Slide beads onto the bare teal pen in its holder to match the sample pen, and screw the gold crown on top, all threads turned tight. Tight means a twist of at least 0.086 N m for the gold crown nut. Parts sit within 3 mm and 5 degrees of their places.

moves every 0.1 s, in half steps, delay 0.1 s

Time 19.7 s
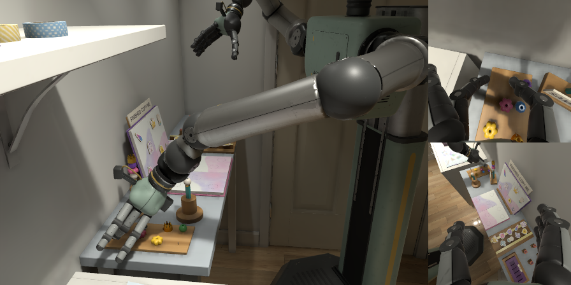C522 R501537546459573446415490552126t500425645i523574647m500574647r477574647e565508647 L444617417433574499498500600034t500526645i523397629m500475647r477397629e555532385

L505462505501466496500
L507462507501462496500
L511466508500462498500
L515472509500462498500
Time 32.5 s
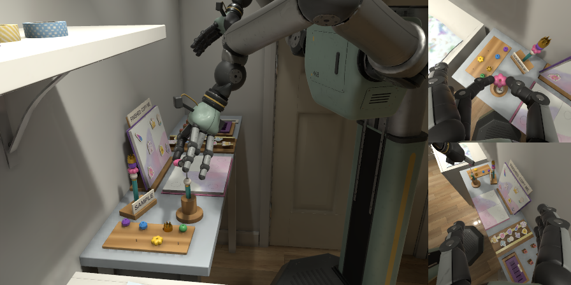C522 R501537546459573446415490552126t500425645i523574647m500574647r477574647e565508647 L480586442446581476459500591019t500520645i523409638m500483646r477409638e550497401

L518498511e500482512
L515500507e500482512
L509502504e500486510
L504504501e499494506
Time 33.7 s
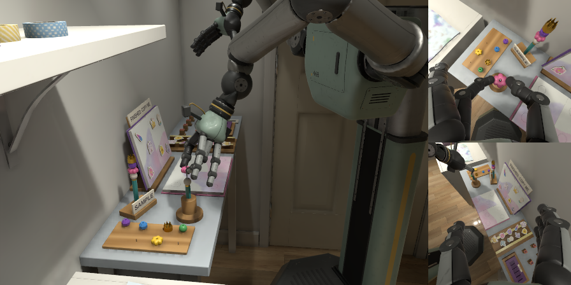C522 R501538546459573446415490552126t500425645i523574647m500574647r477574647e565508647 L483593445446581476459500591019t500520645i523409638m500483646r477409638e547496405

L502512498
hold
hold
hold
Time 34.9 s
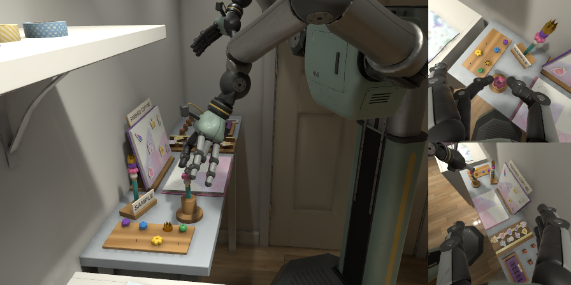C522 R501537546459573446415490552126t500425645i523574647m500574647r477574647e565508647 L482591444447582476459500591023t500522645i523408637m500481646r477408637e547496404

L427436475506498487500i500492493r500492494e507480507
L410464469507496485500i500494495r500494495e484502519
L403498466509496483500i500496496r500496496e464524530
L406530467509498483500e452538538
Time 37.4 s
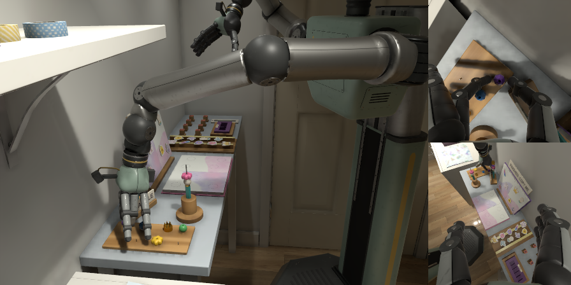C522 R501537546459573446415490552126t500425645i523574647m500574647r477574647e565508647 L444623433478597489454500589028t500524645i523397629m500478647r477397629e529527425

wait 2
Lt500498500m500502500
Lt500495500m500505500
hold
Lt500495500m500505500
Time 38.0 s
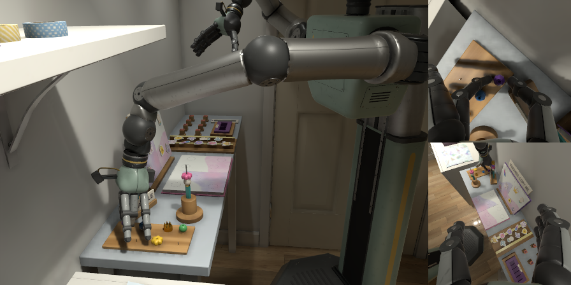C522 R501538546459573446415490552126t500425645i523574647m500574647r477574647e565508647 L444623433478597489454500589026t500523645i523397629m500479647r477397629e528527425

Lt500495500m500505500
Lt500499500m500501500
Lt500497499i500502501m500505498r500501501
Li500504503r500504503
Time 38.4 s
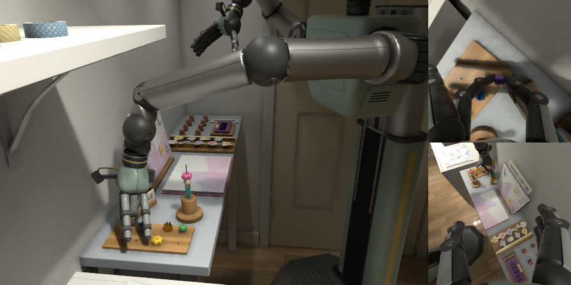C522 R501537546459573446415490552126t500425645i523574647m500574647r477574647e565508647 L444623433478597489454500589019t500519645i523397629m500482647r477397629e528527425

L502498498t500496499i500504504m500507498r500505504
L502494498i500506505r500505504
L504486499i500506505r500506505
L504474499r500506505
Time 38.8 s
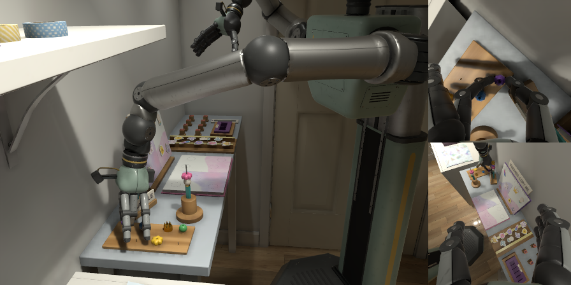C522 R501537546459573446415490552126t500425645i523574647m500574647r477574647e565508647 L444623433478597489454500589018t500519645i523401633m500483647r477402633e528527425

L504458499500502500500
L506432501500506500500i500503502r500501501
L512408502500510500500
L522396504500516500500r500498498
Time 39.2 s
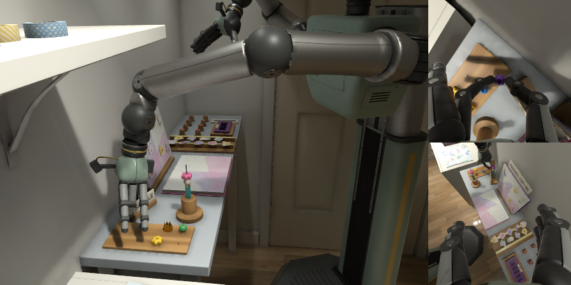C522 R501538546459573446415490552126t500425645i523574647m500574647r477574647e565508647 L444614433478597489456500590018t500519645i523406636m500483647r477407637e530521423

L531398508500518500500
L545408512500518498500
L562418517500520498500
L579444525502520498500
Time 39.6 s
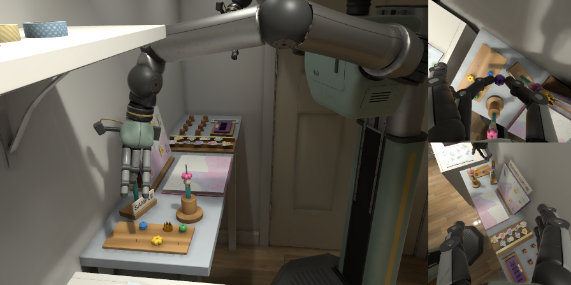C522 R501537546459573446415490552126t500425645i523574647m500574647r477574647e565508647 L450592435476597491467500595018t500519645i523408637m500483647r477409638e536506416

L591468527502518498500
L587490526500514500500
L577504524500510500500
L556508518500506498500
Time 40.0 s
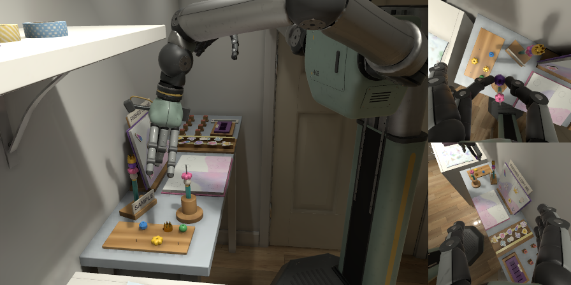C522 R501537546459573446415490552126t500425645i523574647m500574647r477574647e565508647 L468584440475597495480500598018t500519645i523408637m500483647r477410639e546498404

L537504511
L517500505
hold
hold
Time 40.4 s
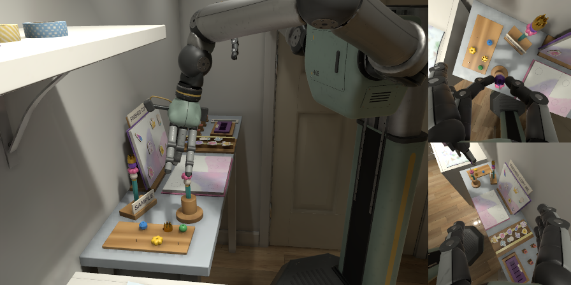C522 R501537546459573446415490552126t500425645i523574647m500574647r477574647e565508647 L476585443475597495483500599018t500519645i523408637m500483647r477410639e549498400

hold
hold
L516500501
L528502505
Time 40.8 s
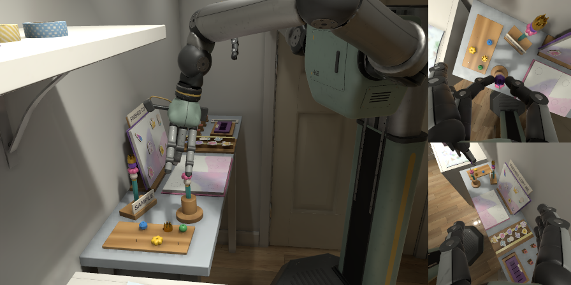C522 R501538546459573446415490552126t500425645i523574647m500574647r477574647e565508647 L477585443476597495483500598018t500519645i523408637m500483647r477410639e549498400

L531502508
L527504507
L520504504
L512504500
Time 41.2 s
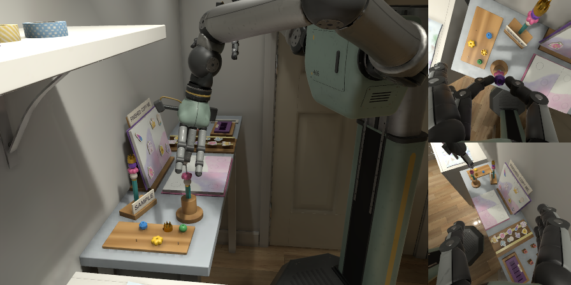C522 R501537546459573446415490552126t500425645i523574647m500574647r477574647e565508647 L482586445475597495483500598018t500519645i523408637m500483647r477410639e551498398

L504504499
L502506498
L502508500
L502510498
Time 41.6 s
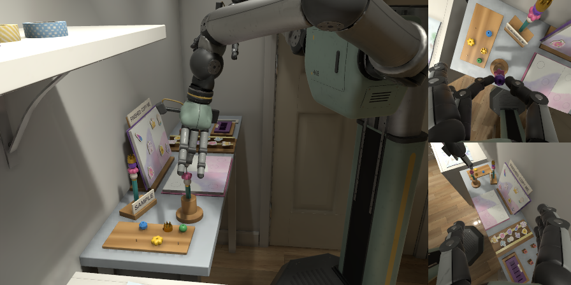C522 R501537546459573446415490552126t500425645i523574647m500574647r477574647e565508647 L482588445476597495483500598018t500519645i523408637m500483647r477410639e551499398

L502520498
L504528499e496512501
L504524501e498510502
L502512500e498506502
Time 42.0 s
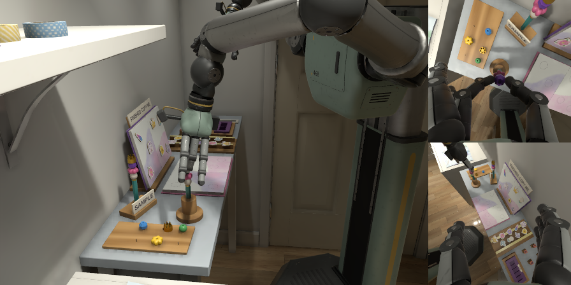C522 R501538546459573446415490552126t500425645i523574647m500574647r477574647e565508647 L483593445476597495483500598018t500519645i523408637m500483647r477410639e550501398

L502504498
hold
hold
hold
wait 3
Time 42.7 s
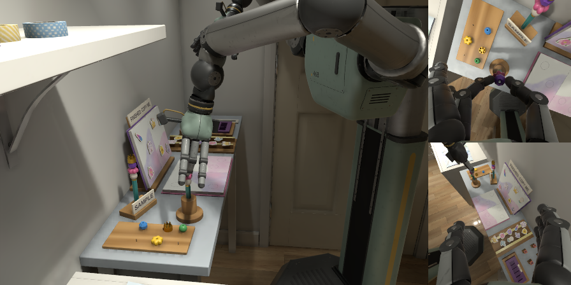C522 R501537546459573446415490552126t500425645i523574647m500574647r477574647e565508647 L483594445476597495483500598018t500519645i523408637m500483647r477410639e550501398

Lt500498499m500503499r500497498
L502500498502502500500t500499500m500501500r500499500
Lt500501500m500499500
L502496498500500500500
L502476500t500502500m500499500r500501501
L500450498500494500500t500502500m500499500r500502502
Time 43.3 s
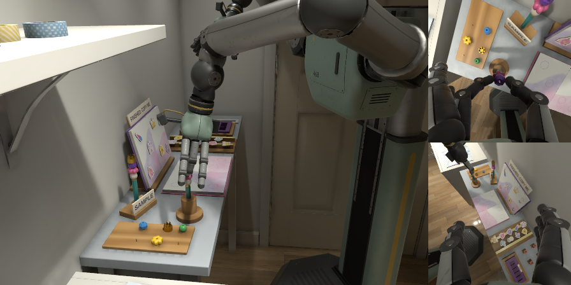C522 R501537546459573446415490552126t500425645i523574647m500574647r477574647e565509647 L483593445476597496483500599020t500519645i523408637m500482647r477409639e550501398

L497422493506472499500t500505500i500499500m500495500r500501501e514456513
L494408491513448498500i500495496r500494495e518440522
L489408484517434497500i500493494r500494496e517438530
L486416477517426495500i500492494r500489491e514444533
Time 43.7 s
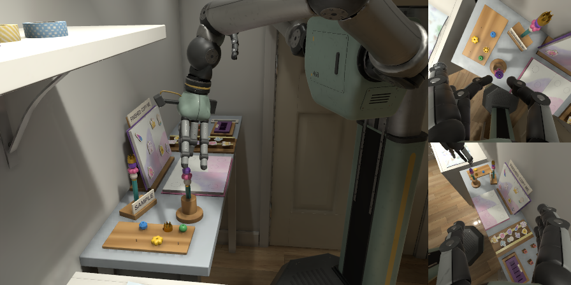C522 R501537546459573446415490552126t500425645i523574647m500574647r477574647e565508647 L482579444477597496464496593027t500523645i523406637m500479647r477410640e553493400

L481426472515424497500e506458534
L476438467515424497500i500496497r500492493e498468534
L471456460513426496500i500498498e490480533
L466470453513424496500e480494531
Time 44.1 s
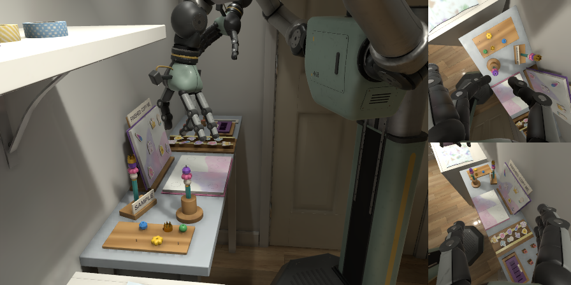C522 R501537546459573446415490552126t500425645i523574647m500574647r477574647e565508647 L477563438483598497420488559030t500525645i523399630m500477647r477400632e556483406

L465492449511422496500e474506530
L466512451511424498500r500499499e469518525
L471530458509424498500
L478544463509424498500
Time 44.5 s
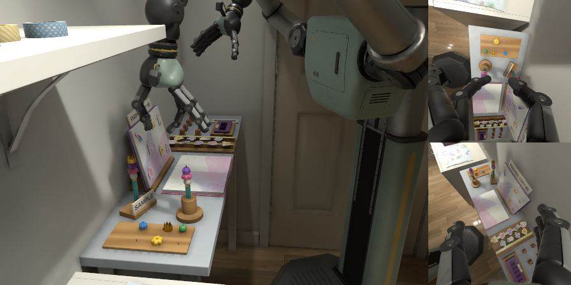C522 R501538546459573446415490552126t500425645i523574647m500574647r477574647e565508647 L469561428488599497401488504030t500525645i523398629m500477647r477398630e551483412

L485552471507426497500
L488556475507424497500e473538505
L493558484506424499500e475536504
L498562489504422499500
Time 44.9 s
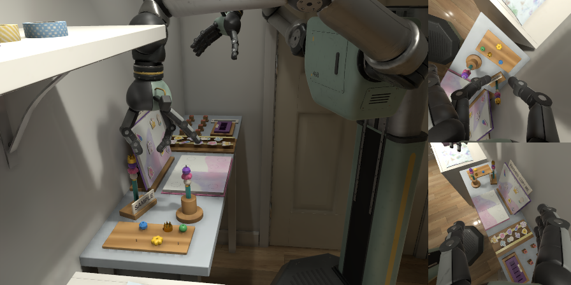C522 R501537546459573446415490552126t500425645i523574647m500574647r477574647e565509647 L465572422493600498414493449030t500525645i523398629m500477647r477398629e544492413

L501568494505424497500
L503570496505422497500
L508570499504424499500e485540493
L511574504502422498500e489540492
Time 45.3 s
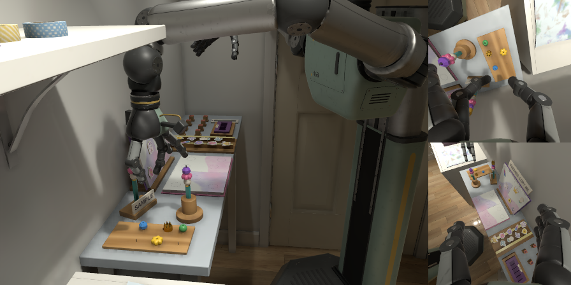C522 R501537546459573446415490552126t500425645i523574647m500574647r477574647e565509647 L464586421497600499456497410030t500525645i523398629m500477647r477398629e540503412

L516576511502424498500e488552490
L519584516502426498500e490560486
L523582518502440498500
L523574518500458500500
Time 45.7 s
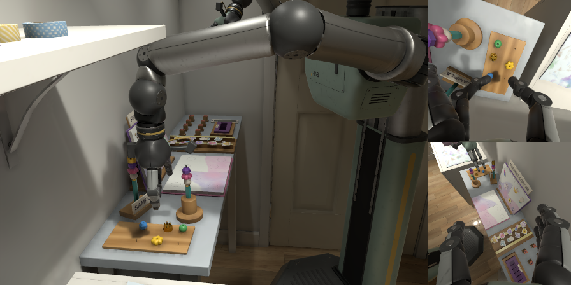C522 R501538546459573446415490552126t500425645i523574647m500574647r477574647e565509647 L467604423500600499512500401030t500525645i523398629m500477647r477398629e538513409

L521558518500478500500
L516542515
L509520508
hold
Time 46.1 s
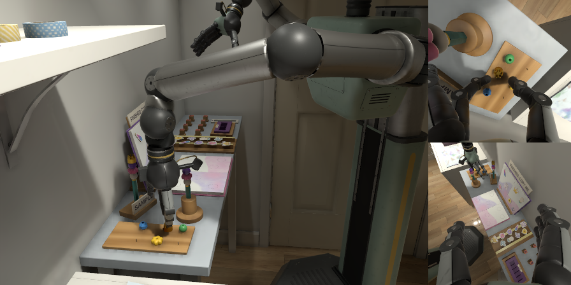C522 R501537546459573446415490552126t500425645i523574647m500574647r477574647e565509647 L470617427501600500532500405030t500525645i523398629m500477647r477398629e537521406

hold
hold
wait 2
L500506498
L498516500
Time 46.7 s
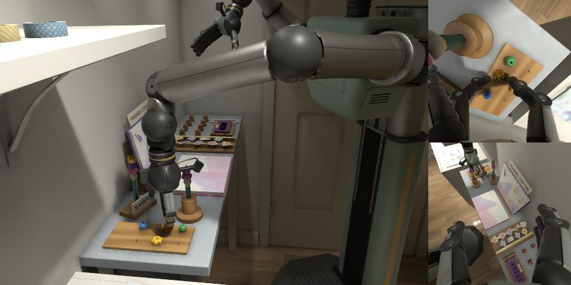C522 R501537546459573446415490552126t500425645i523574647m500574647r477574647e565509647 L471618427500600500531500405030t500525645i523398629m500477647r477398629e538521406

L500520500
L502518500
L502514498
L502510498
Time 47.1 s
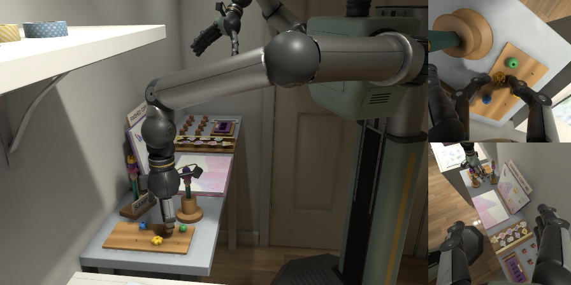C522 R501538546459573446415490552126t500425645i523574647m500574647r477574647e565509647 L470622427500600500531500405030t500525645i523398629m500477647r477398629e537524407

hold
hold
Lt500497500m500502500
Lt500494500m500505500
hold
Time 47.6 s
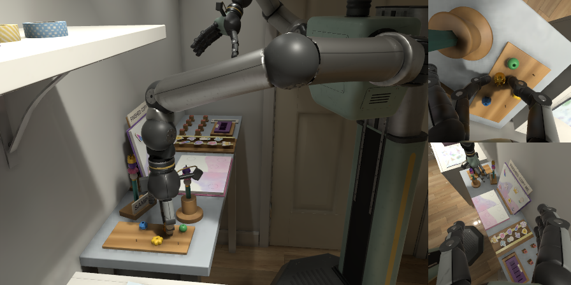C522 R501537546459573446415490552126t500425645i523574647m500574647r477574647e565509647 L470623427500600500531500405029t500524645i523398629m500478647r477398629e537525407

Lt500494500m500505500
Lt500494500m500505500
Lt500494500m500505500
Lt500497499m500504499
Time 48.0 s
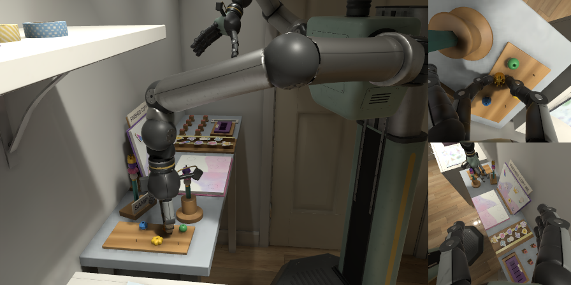C522 R501537546459573446415490552126t500425645i523574647m500574647r477574647e565509647 L470623427500600500531500405019t500518646i523398629m500481647r477398629e537525407

Lt500495497i500504503m500509496r500504503
Lt500495497i500506505m500510496r500506505
L504496501t500493497i500506505m500511496r500506505
L504488501500498500500t500493498i500506505m500510497r500506505
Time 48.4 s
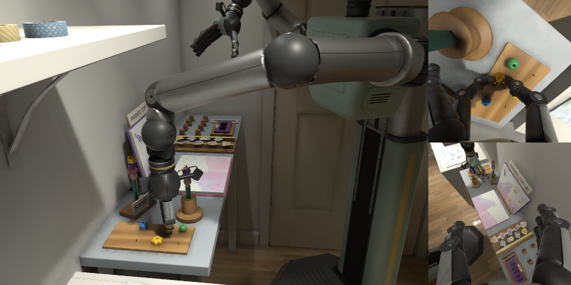C522 R501538546459573446415490552126t500425645i523574647m500574647r477574647e565509647 L470623427500600500531500405017t500517645i523401632m500482646r477401632e537525407

L504468501500494500500i500506505r500506505
L504450503500484502500i500507505r500507505
L507434507500460502500i500507504r500507504e509458498
L510428510500434500500i500507504r500507504e507446505
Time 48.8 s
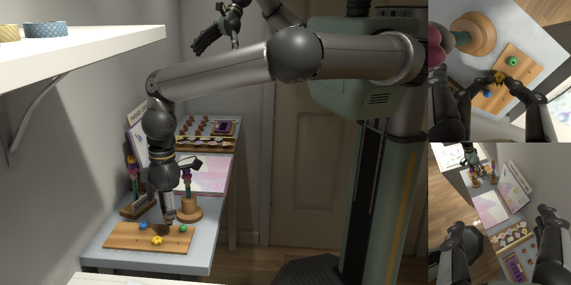C522 R501537546459573446415490552126t500425645i523574647m500574647r477574647e565509647 L470616428500600500540500409017t500517645i523408638m500482647r477408638e538522406

L512430512500422500500i500507504r500507504e506446509
L514438513500422500500e509452508
L514442515500422500500e511454508
L515446519500422500500e511458508
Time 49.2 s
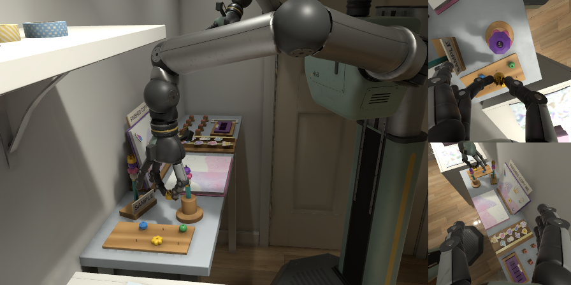C522 R501538546459573446415490552126t500425645i523574647m500574647r477574647e565509647 L473600431500600500587500451017t500517645i523416642m500482647r477416642e541507407

L518446524500420500500e513458508
L524446527500422500500e515458507
L527450531500432500500e513464506
L526458533500444500500i500501501r500502501e513466506
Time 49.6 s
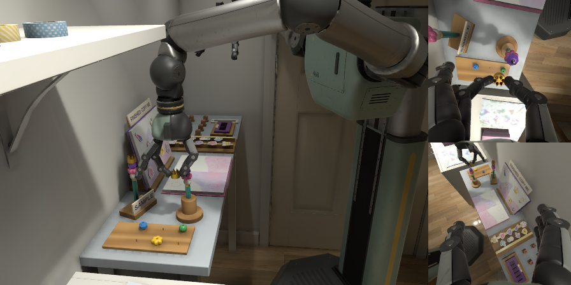C522 R501538546459573446415490552126t500425645i523574647m500574647r477574647e565509647 L477590436500600500600500499017t500517645i523416642m500482647r477416642e543500408

L523476529500466500500e509478506
L518488522500486500500
L512496510
L506498501
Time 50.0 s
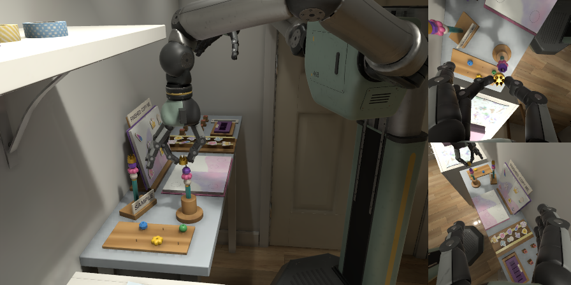C522 R501537546459573446415490552126t500425645i523574647m500574647r477574647e565509647 L481585442500600500598500520017t500517645i523417643m500482647r477418643e545495408

hold
hold
hold
L505500507500476500500
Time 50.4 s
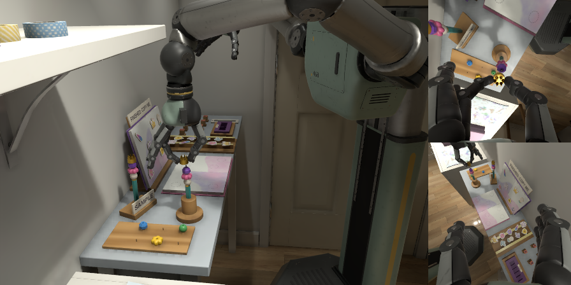C522 R501537546459573446415490552126t500425645i523574647m500574647r477574647e565508647 L481585442500600500598500520017t500517645i523417643m500482647r477418643e545495408

L506502513500456500500
L506504511500458502500
L505504507500472502500
L506506503502486500500
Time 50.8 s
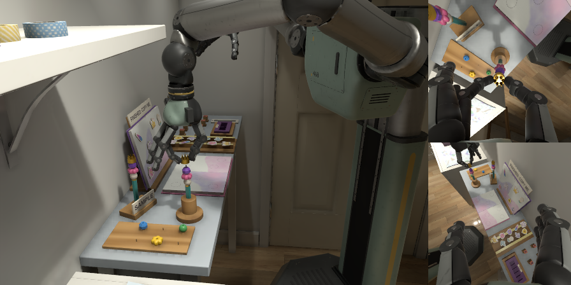C522 R501538546459573446415490552126t500425645i523574647m500574647r477574647e565509647 L482586445500600500589500545017t500517645i523417643m500482647r477418643e545497408

L504506501
L502506498500500500500
L502506498
L502506498
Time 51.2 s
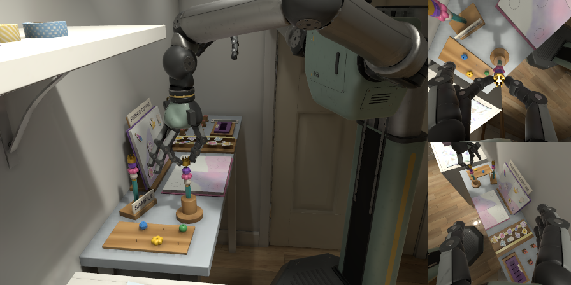C522 R501537546459573446415490552126t500425645i523574647m500574647r477574647e565509647 L482588445500600500588500548017t500517645i523417643m500482647r477418643e544499407

L502506498
L502504498
hold
hold
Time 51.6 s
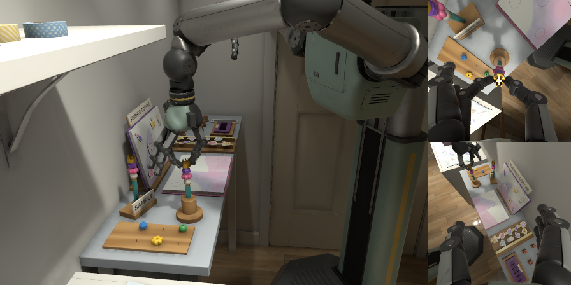C522 R501537546459573446415490552126t500425645i523574647m500574647r477574647e565509647 L482589445500600500588500548017t500517645i523417643m500482647r477418643e544499407

L503500496500536500500e501488506
L503500496500576500500
L503498496500598500500
L500500498500612500500e503478515
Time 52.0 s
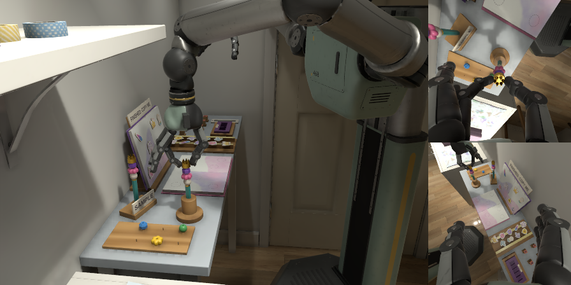C522 R501537546459573446415490552126t500425645i523574647m500574647r477574647e565508647 L482589445500600500599500513017t500517645i523417643m500482647r477418643e544497408

L500500498500616500500
L500498498500620498500
L501500496500618498500e502476521
L500500498500618500500
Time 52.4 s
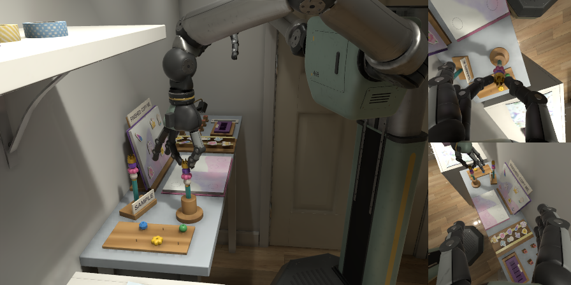C522 R501537546459573446415490552126t500425645i523574647m500574647r477574647e565508647 L482589444500600500574499433017t500517645i523417643m500482647r477418643e545492411

L500498498502616500500e504474523
L500498498500612498500e501484518
L500500498500612500500e496498509
L500500500500612500500e496504501
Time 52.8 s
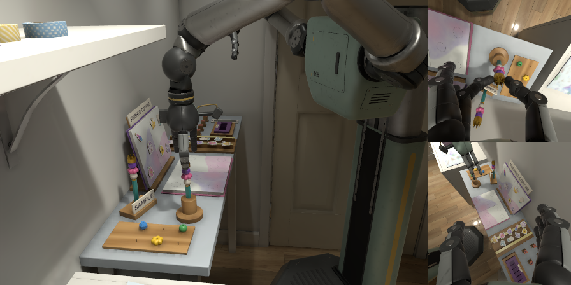C522 R501537546459573446415490552126t500425645i523574647m500574647r477574647e565508647 L481589444500600500496500400017t500517645i523417643m500482647r477418643e546487415

L500498500500612500500e496506499
L500500500500610500500e496504501
L502500500500614498500e497504504
L502498500500612498500e496506501
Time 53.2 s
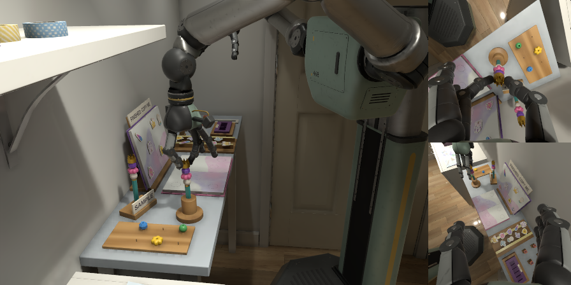C522 R501537546459573446415490552126t500425645i523574647m500574647r477574647e565508647 L481589445500600500423500436017t500517645i523417643m500482647r477418643e546487415

L502500500500612500500
L502500498500614500500e500500502
L504498499500614500500
L504500499500612500500e498500502
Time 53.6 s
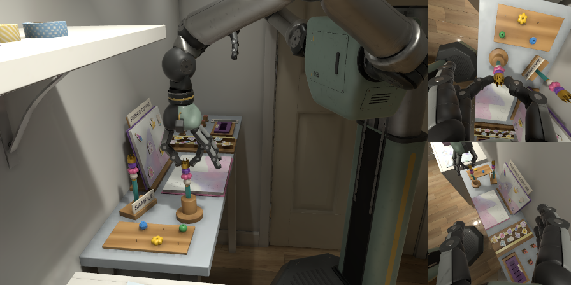C522 R501538546459573446415490552126t500425645i523574647m500574647r477574647e565508647 L481589445500600500401500515017t500517645i523417643m500482647r477418643e546487415

L504500501500614500500e498500502
L504500499500612498500e498502502
L504500499500612498500e498504500
L502500498500612500500
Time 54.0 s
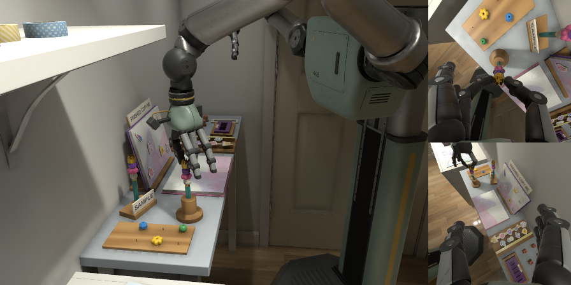C522 R501538546459573446415490552126t500425645i523574647m500574647r477574647e565508647 L482589445500600500445500584017t500517645i523417643m500482647r477418643e546487415

L502500498500614500500e500500502
L503500496500614498500
L503500496500614498500e500492510
L503500496500604500500e499494506
